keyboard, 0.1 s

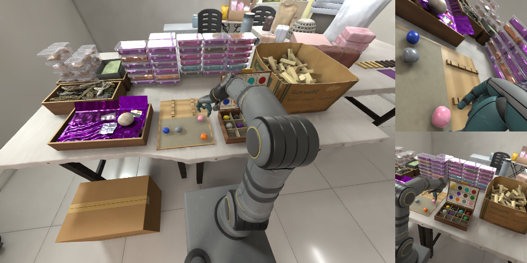R 32 456 486, 0 100 0, -80 1 61, 24, tips 13 14 104, 13 65 105, 5 37 62. Base. Camera 525, 0 78 63, 100 0 0

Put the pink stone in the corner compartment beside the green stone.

> a1 f2
